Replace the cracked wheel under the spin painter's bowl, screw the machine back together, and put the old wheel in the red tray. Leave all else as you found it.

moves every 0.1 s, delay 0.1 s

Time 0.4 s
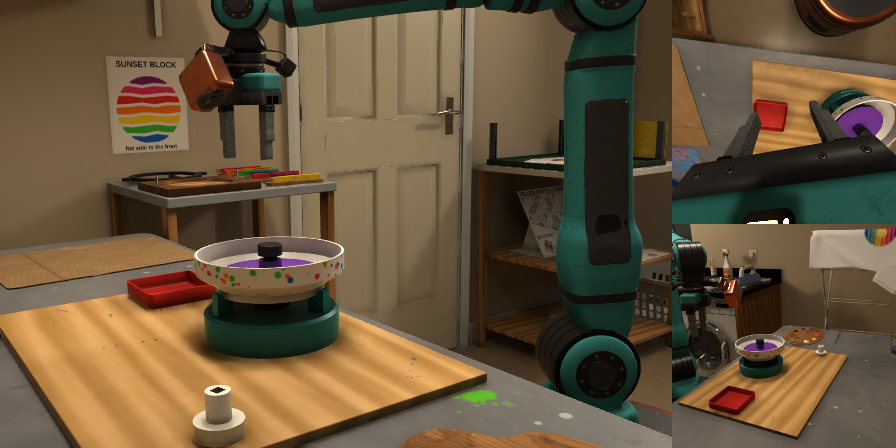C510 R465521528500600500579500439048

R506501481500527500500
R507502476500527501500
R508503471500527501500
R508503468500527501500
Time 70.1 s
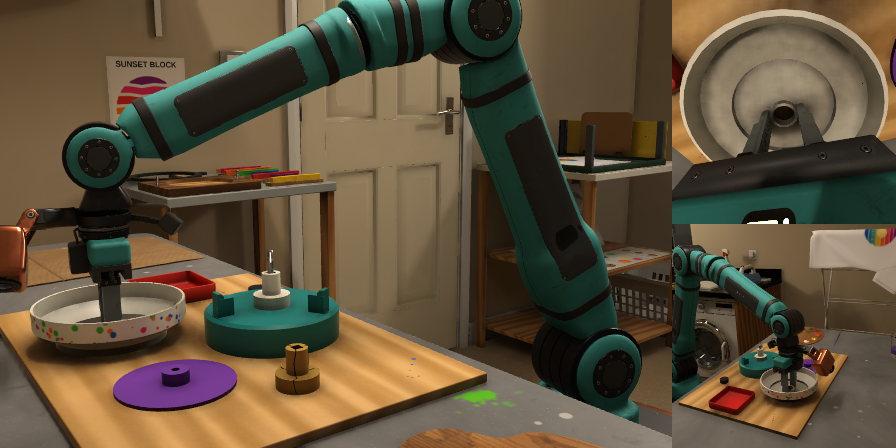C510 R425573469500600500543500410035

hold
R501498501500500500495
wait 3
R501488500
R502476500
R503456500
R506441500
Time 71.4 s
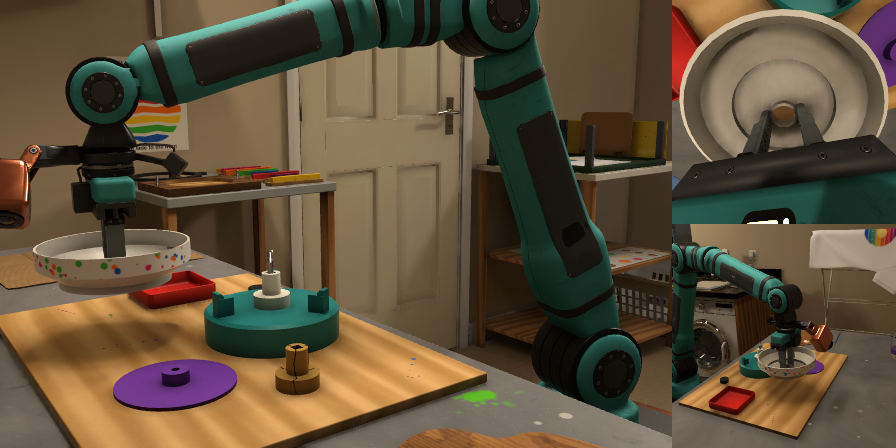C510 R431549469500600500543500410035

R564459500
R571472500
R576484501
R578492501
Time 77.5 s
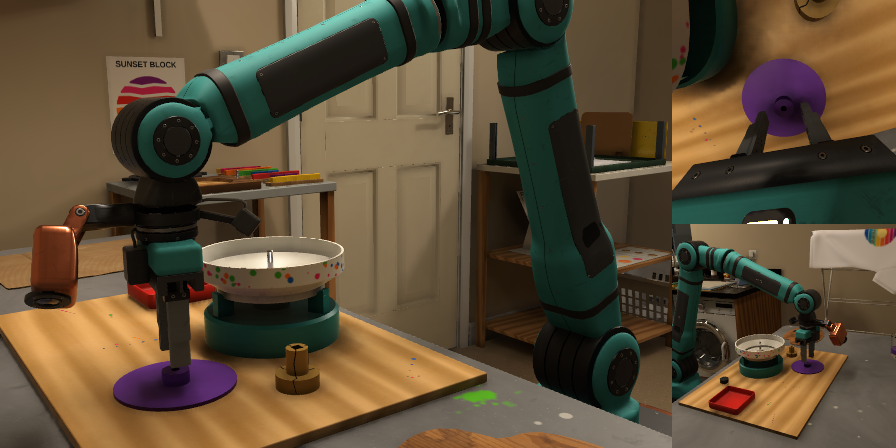C510 R456566429500600500543500410046

R501518501
R501517500
R501512500
hold
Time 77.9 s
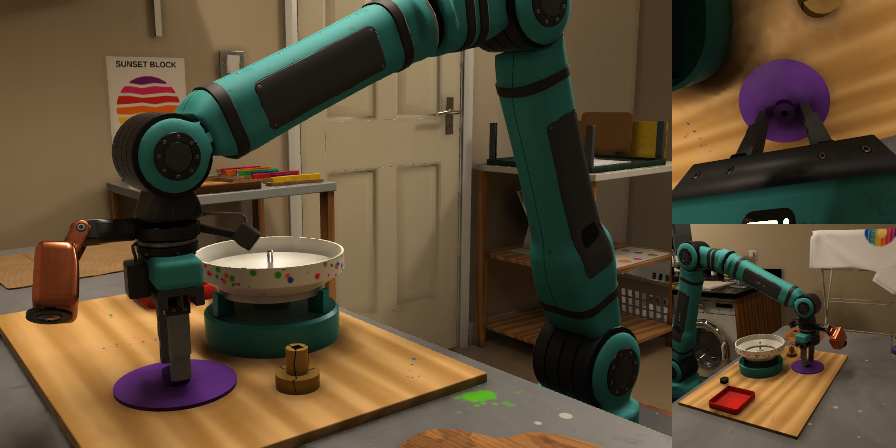C510 R456571429500600500543500410046

hold
hold
R501499500500500500477
hold
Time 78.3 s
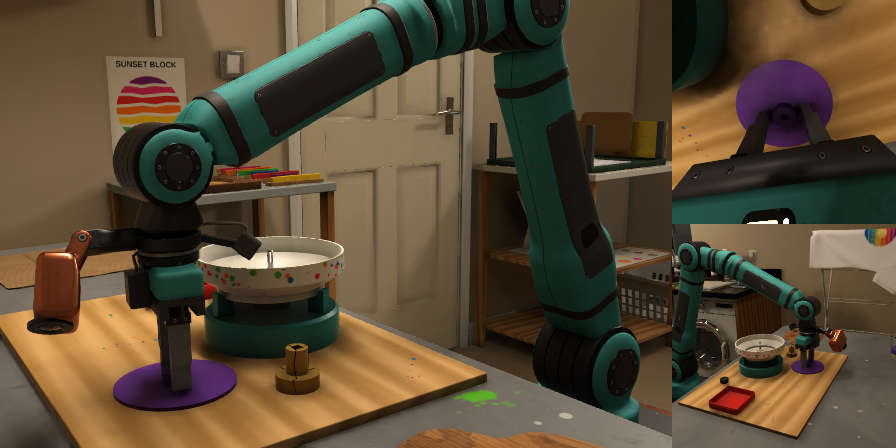C510 R456573429500600500543500410044

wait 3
R501498500500500500494
hold
hold
R501488500
R501476501
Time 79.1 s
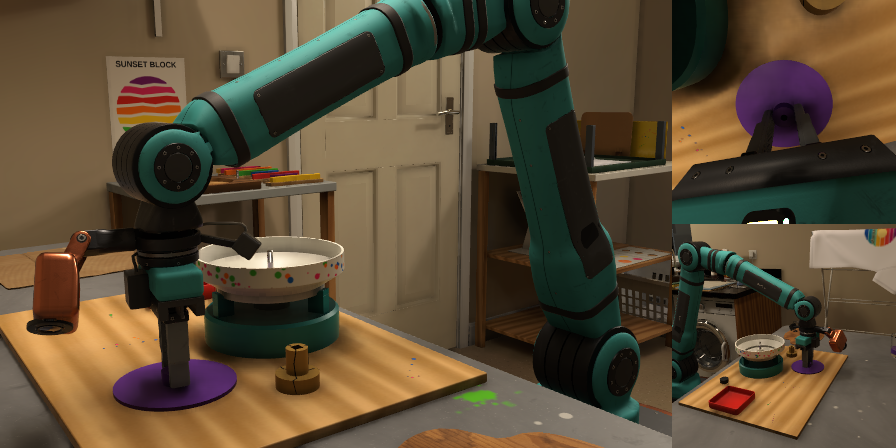C510 R456573429500600500543500410029

R501456501
R502440501
R502427501
R503422503
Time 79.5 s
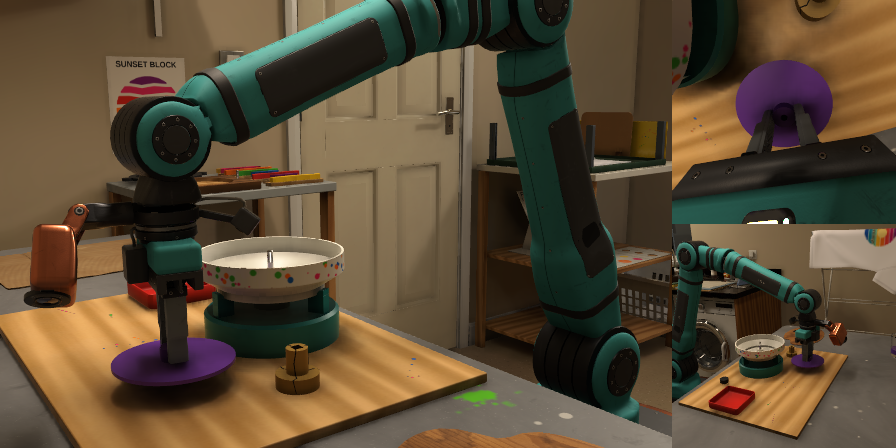C510 R456561429500600500543500410029

R508423511
R514428522
R523440537
R530455550
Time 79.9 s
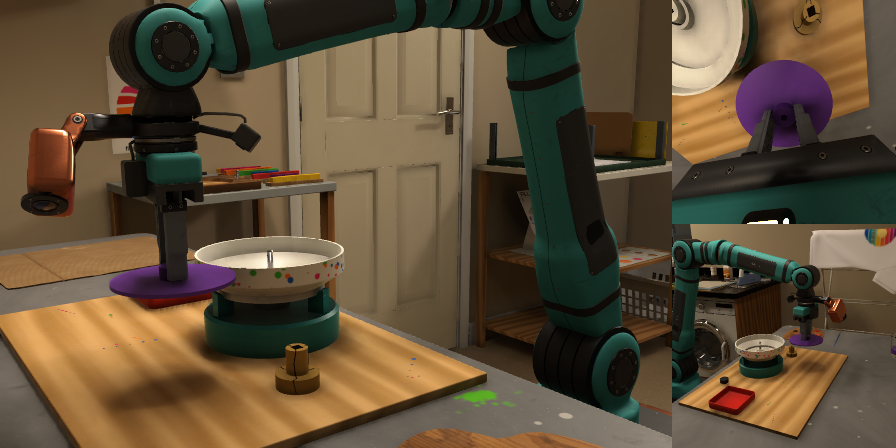C510 R458539432500600500543500410029

R535472560
R538485566
R540495568500500500500
R539502567
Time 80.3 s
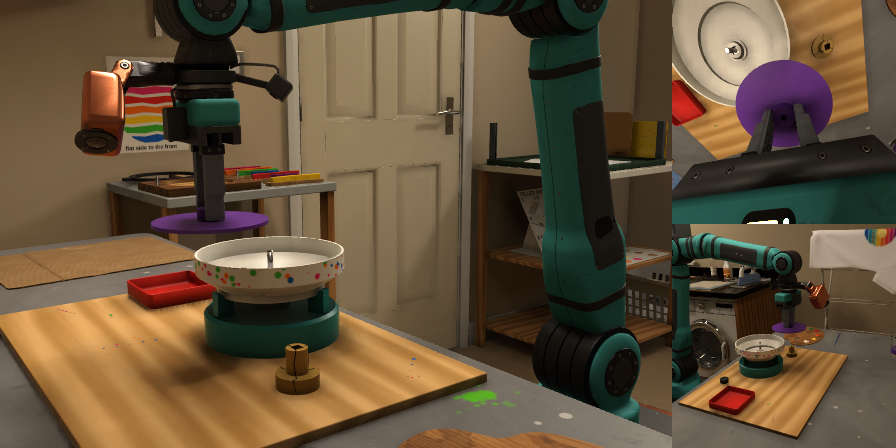C510 R467530450500600500543500410029

R535516558
R528529547
R519535531
R511533517
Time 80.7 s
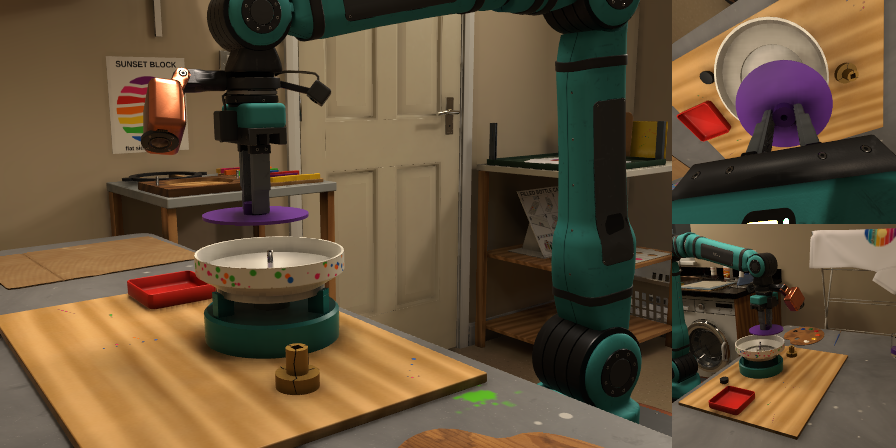C510 R477535467500600500543499410029

R506522508
hold
R502503501
hold
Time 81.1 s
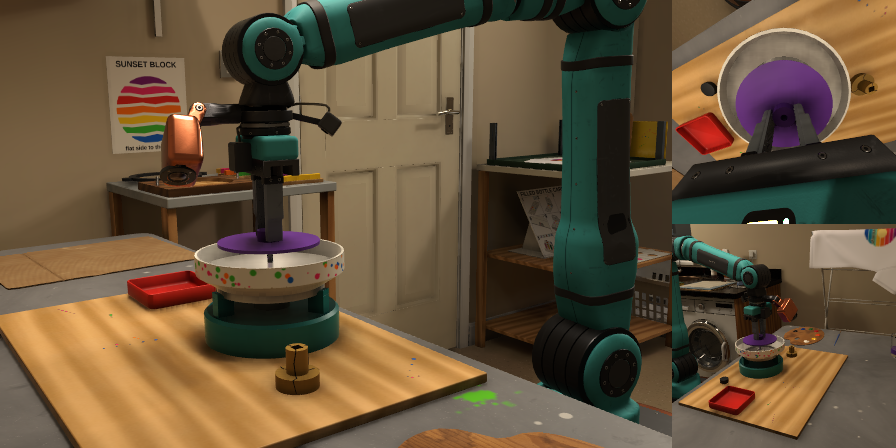C510 R478542470500600500543500410029

hold
R501499500
R501501500
R501503500
R502505500
R502506500
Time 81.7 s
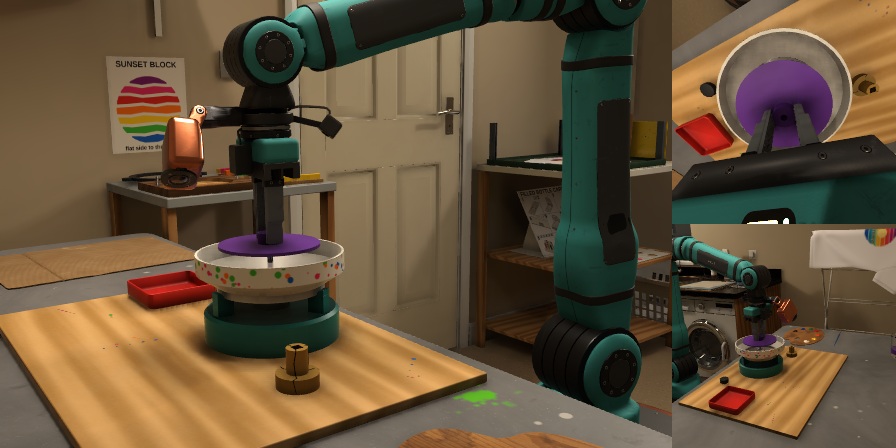C510 R478543470500600500543500410029

R502506500
R501506500
R501506500
R501506500
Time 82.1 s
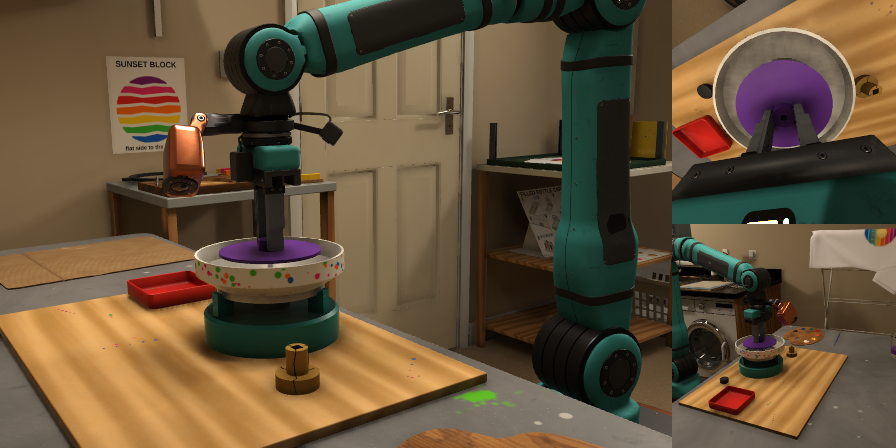C510 R479545470500600500543500410029

R501506500
R501507500
R501507500
R501507501
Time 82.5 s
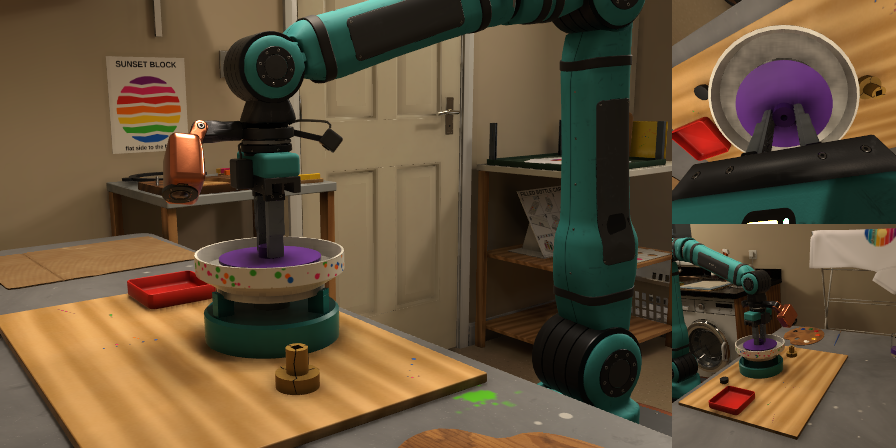C510 R478548470500600500543500410029

R501506501
R501506501
R501506500
R502506500
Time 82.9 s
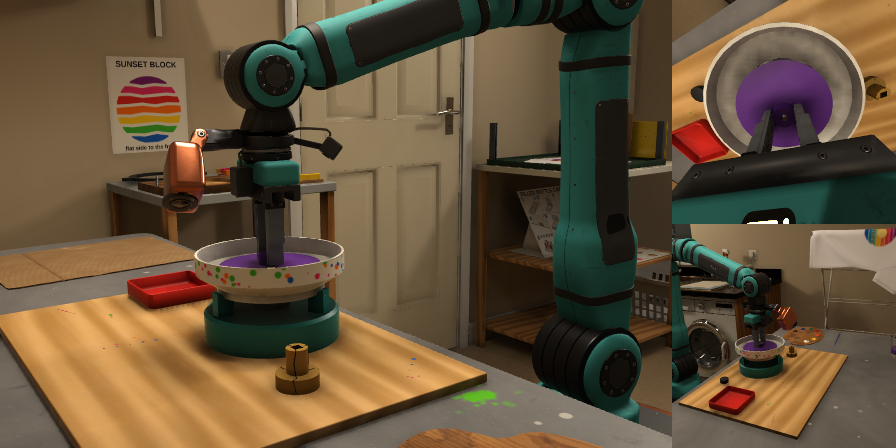C510 R478550470500600500543500410029

hold
hold
R501500500
hold
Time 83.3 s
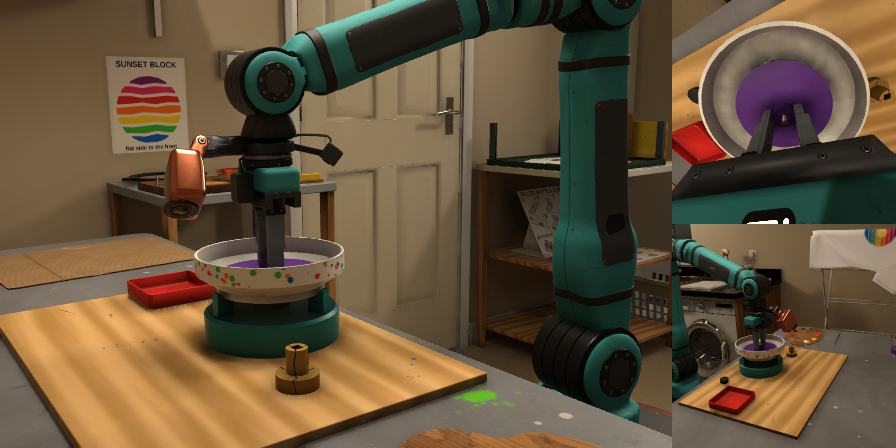C510 R479552470500600500543500410029

hold
R501500500500500500517
hold
hold
hold
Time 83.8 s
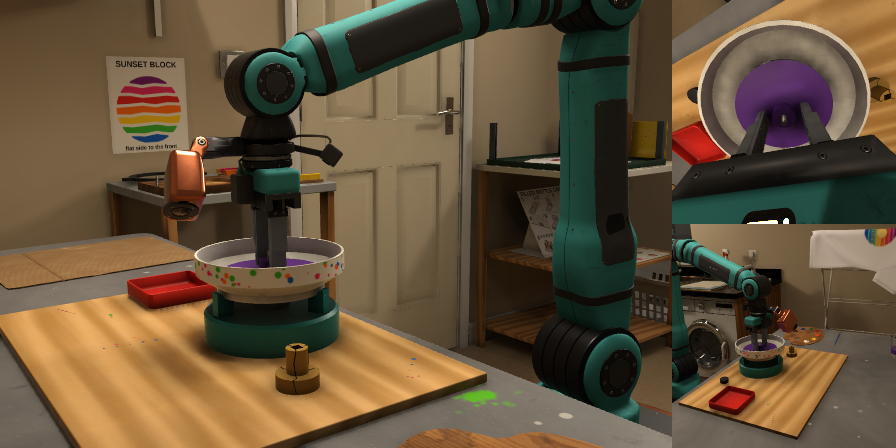C510 R478552470501600500543500410046

R501493501
R501484501
R500470503
R500455508500501501503
R497450521500503501500
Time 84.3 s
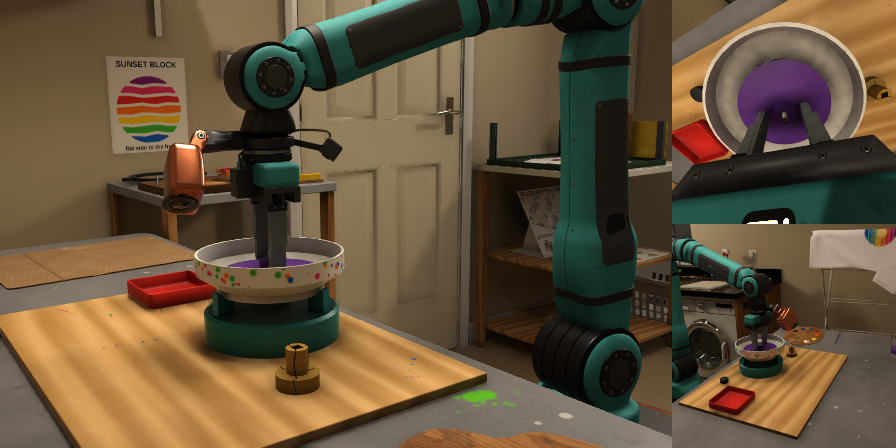C510 R478546470500600500543500409049

R494457538500507500500
R490470554500510500500
R487483565500511500500
R486492570500512500500
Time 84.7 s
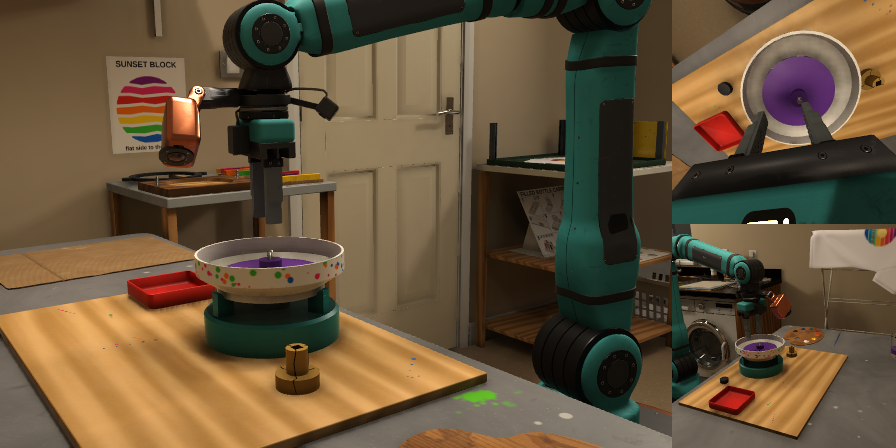C510 R476535480500600500537500407049

R486498572500512500500
R487508569501512500500
R488522563501512500500
R491539549501511500500
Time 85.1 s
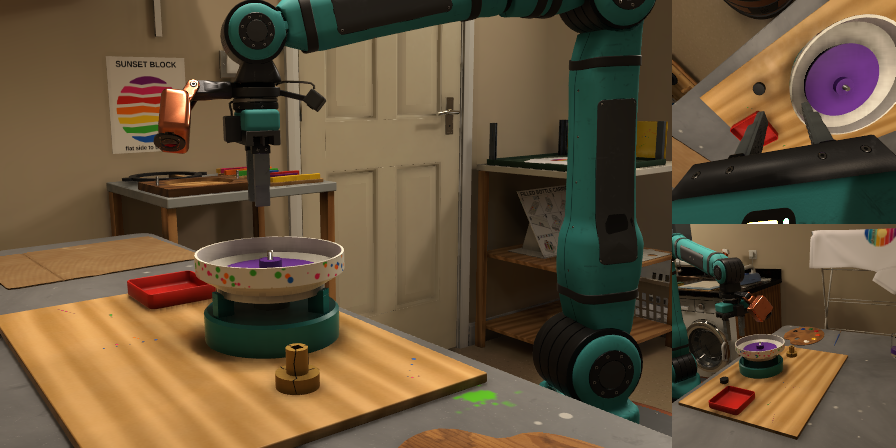C510 R471535501500600499525499403049

R494554532501510500500
R498563517
R500565507
R502557503
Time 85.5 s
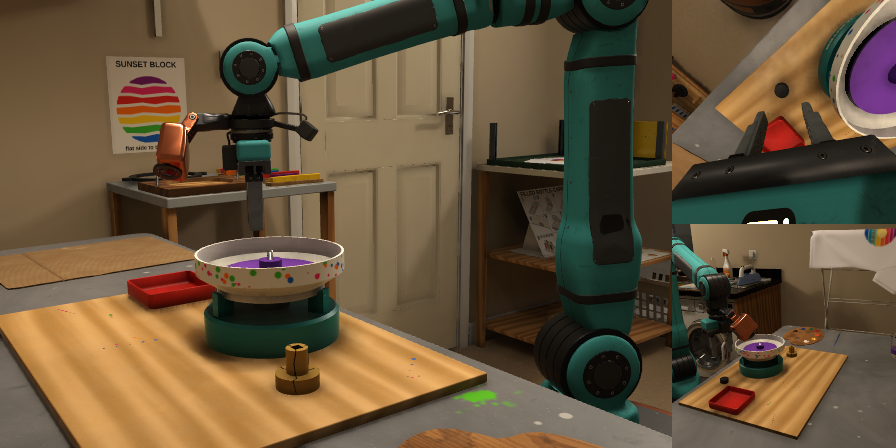C510 R469550511501600500515500401049

R502545501500501501500
R502530501
R501516500
hold
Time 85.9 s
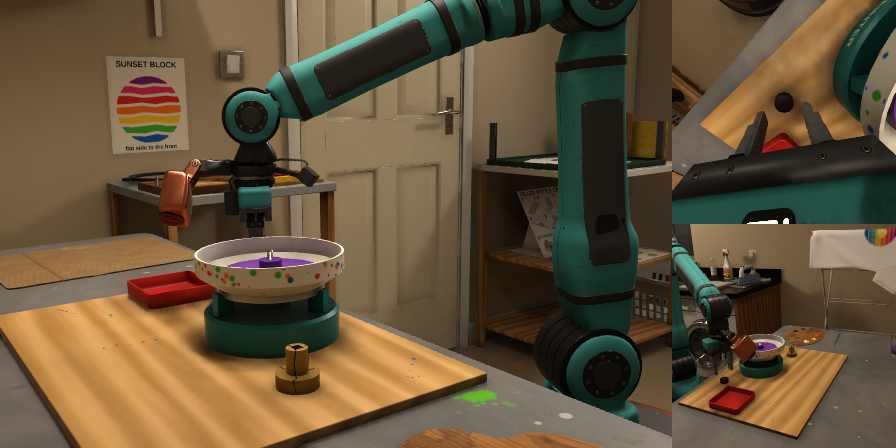C510 R469564511500600500514500401049

hold
hold
hold
R501507500
R501514500
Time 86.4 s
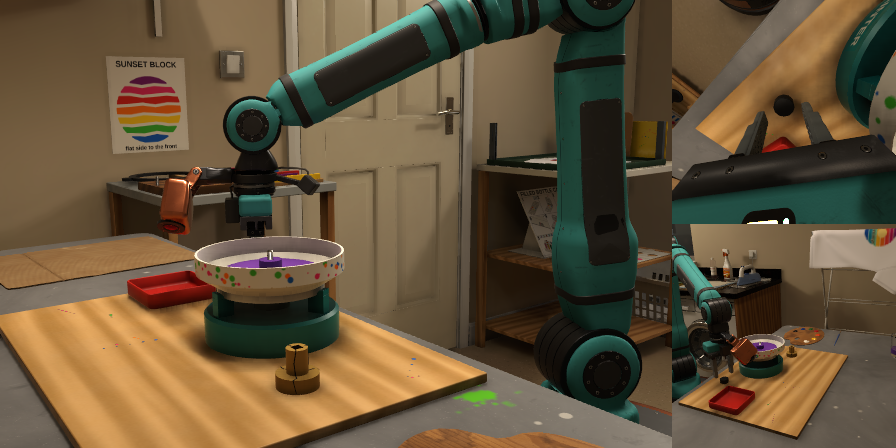C510 R469566511500600500514500401049

R501520500
R502519501
R502514501
hold
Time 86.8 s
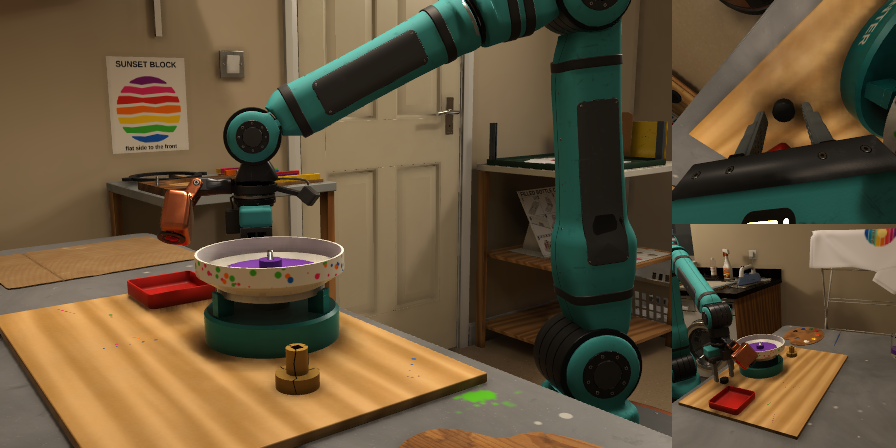C510 R469571511500600500514500401049

hold
R501500500
hold
R501499500500500500478
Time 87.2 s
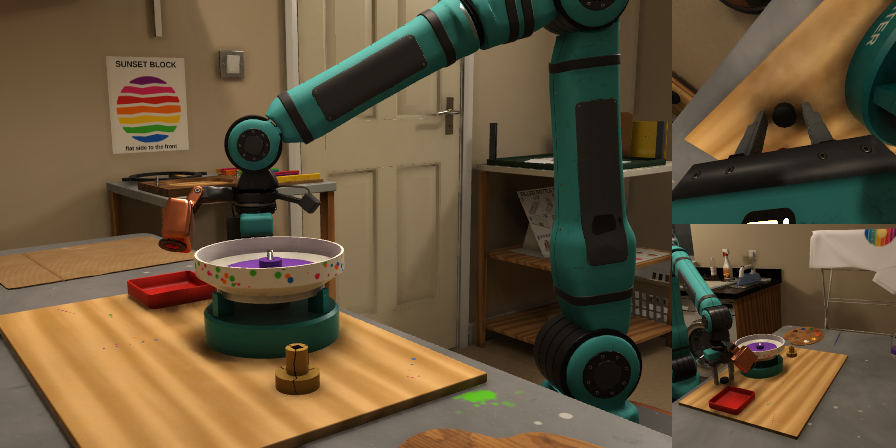C510 R469572511500600500514500401049

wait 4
R501498500500500500495
hold
hold
hold
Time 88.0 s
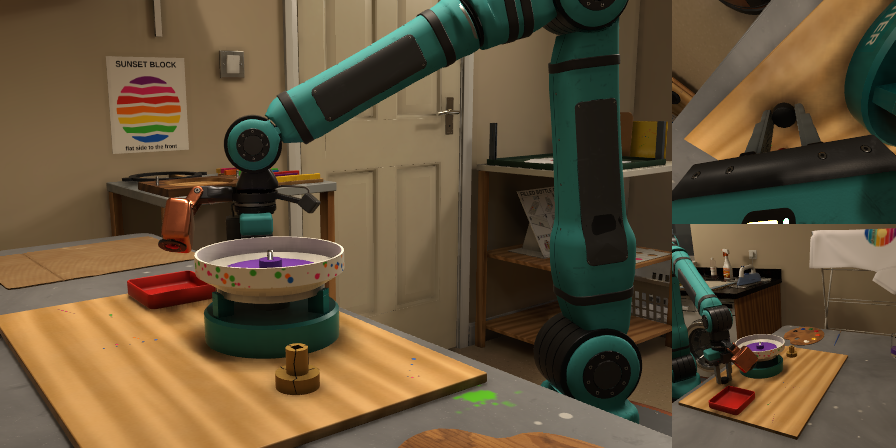C510 R469572511500600500514500401031

R501488500
R501476500500499500500
R501461500500496500500
R501453499500491500500
R501454498500485500500
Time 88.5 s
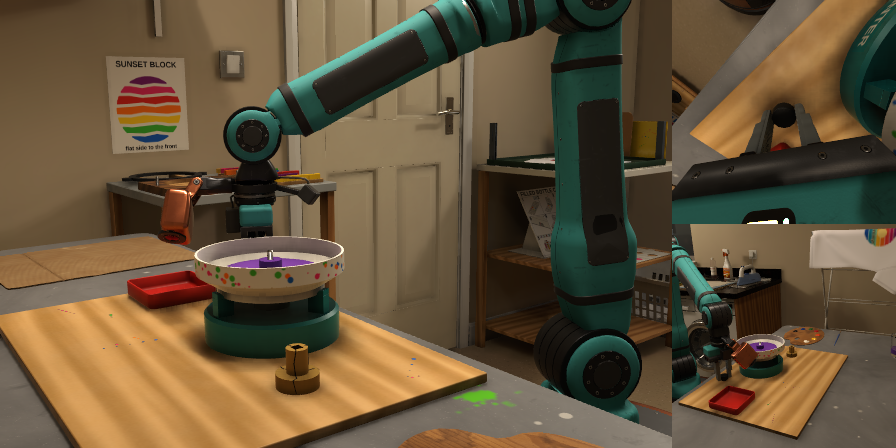C510 R469566511500600500516500401031

R502458497500479500500
R503464495500475500500
R503467493500473500500
R503470490500472500500
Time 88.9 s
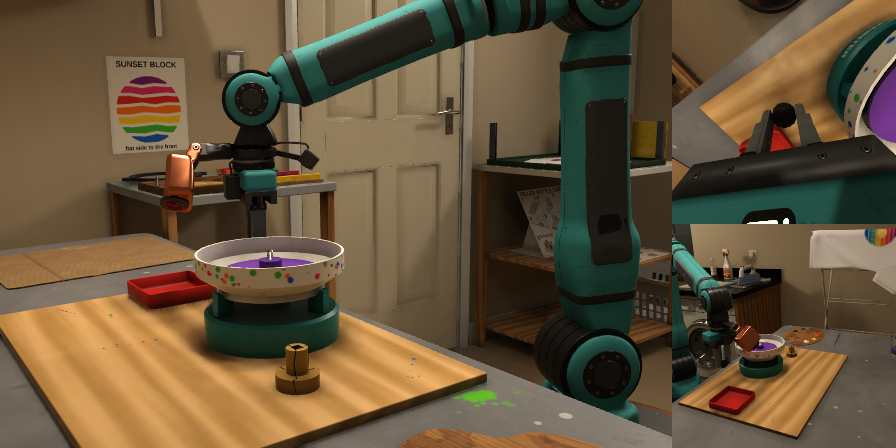C510 R469554510500600500536500407031

R503471488500472500500
R504472485500472500500
R505474482500472500500
R506476480500472500500
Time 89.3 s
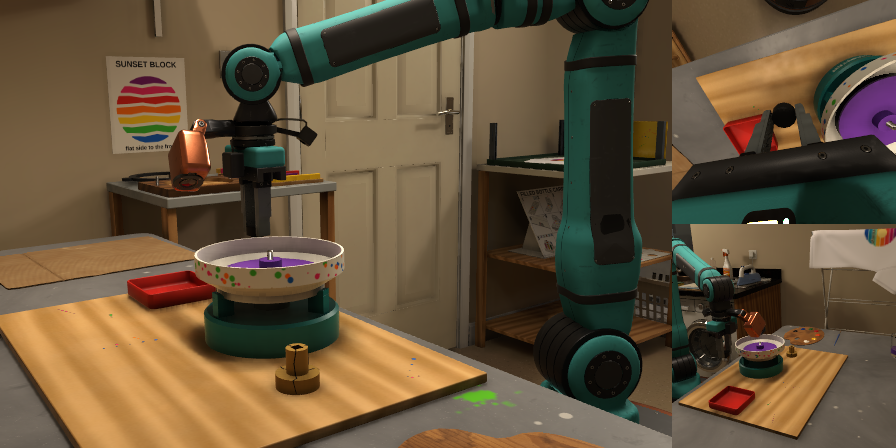C510 R470545506500600500564500423031

R506479478499472500500
R506482476499472500500
R507484474499472500500
R507487472500472500500
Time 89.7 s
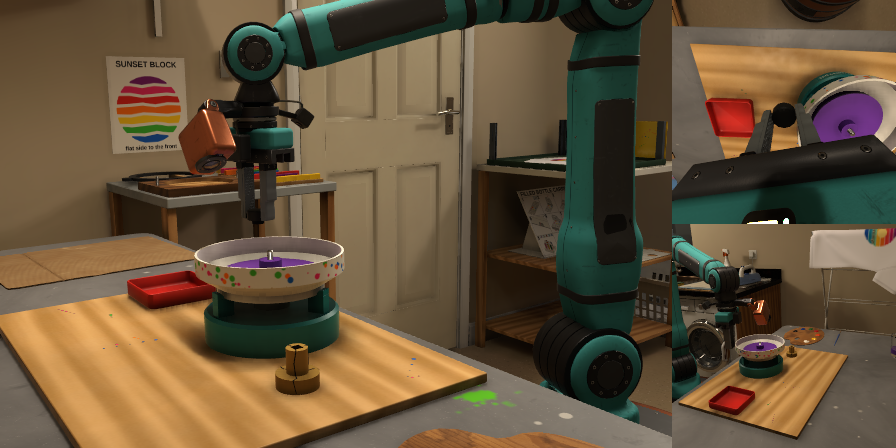C510 R471540500500600500581500442031

R508489471500472500500
R507492471500472500500
R507493471500472500500
R507495471500472500500
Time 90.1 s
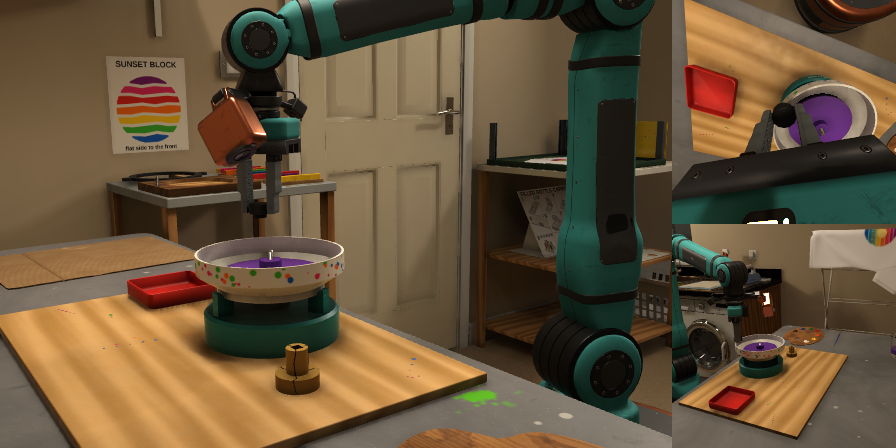C510 R473537491500600500595500468031

R508497470500472500500
R508498470500472500500
R508499470499472500500
R508499470499472500500
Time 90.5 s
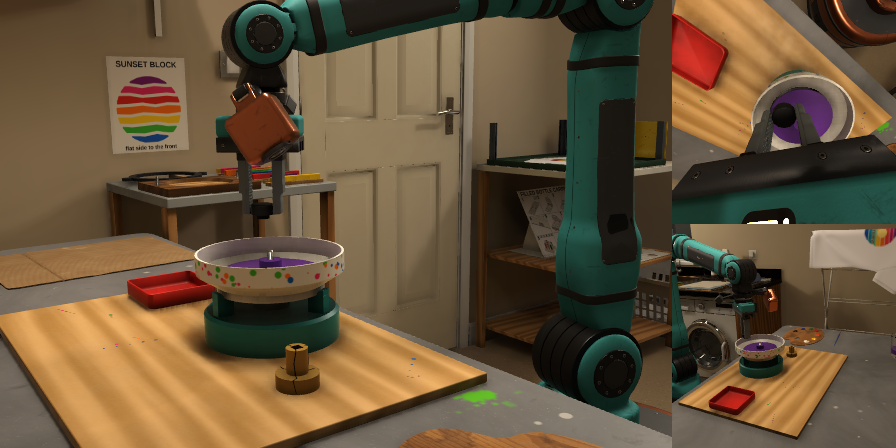C510 R475536483500600501600500496031

R507499471499472499500
R507503472500473500500
R506507475500476500500
R506514481500482500500
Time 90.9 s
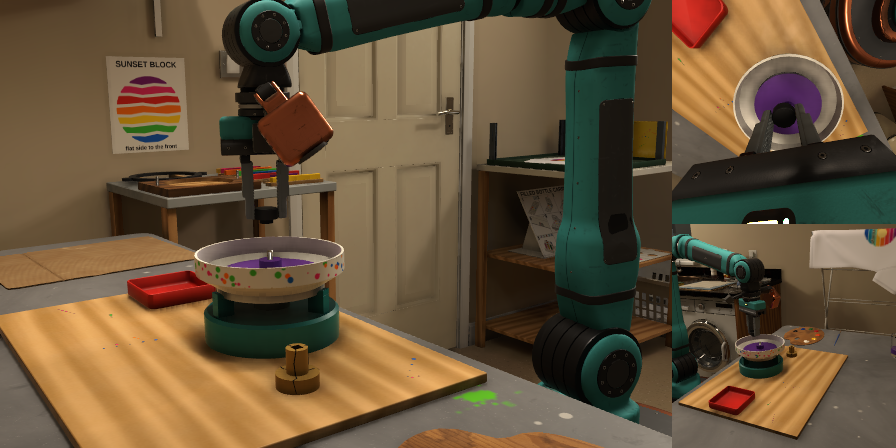C510 R477537473500600500596500528031

R504518487
R503515493
hold
R502503499
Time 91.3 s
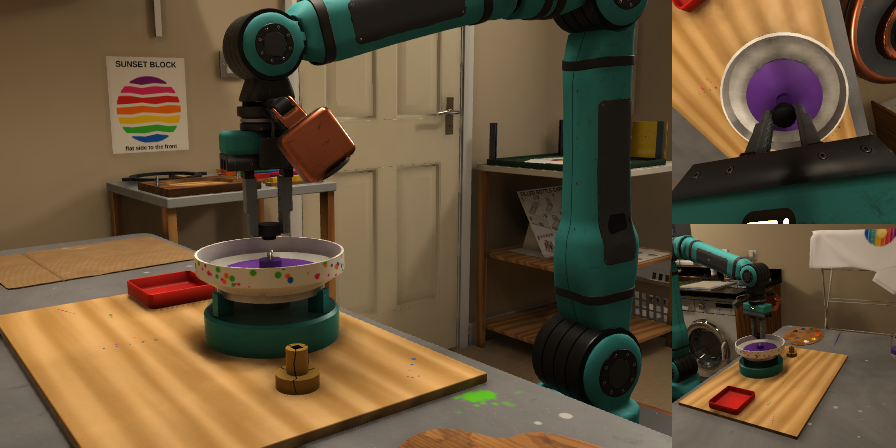C510 R478542470500600500593500536031

hold
hold
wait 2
R501501501
R501503501
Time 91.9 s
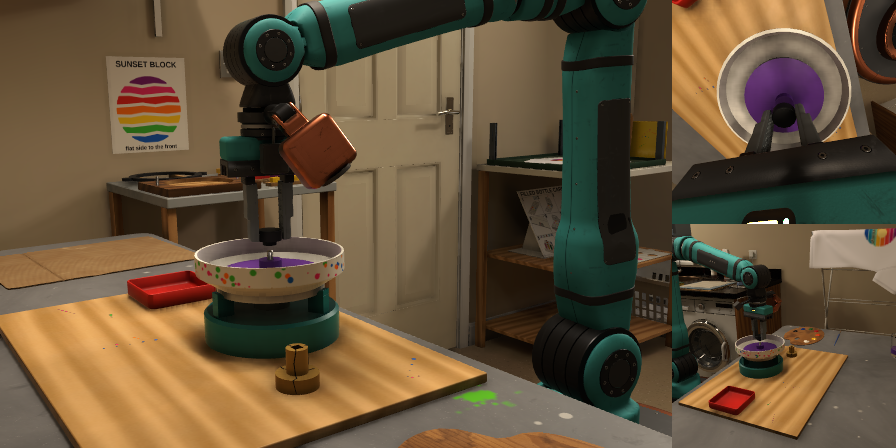C510 R478542470500600500593500536031

R501505501
R501505500
R501505500
R501505500
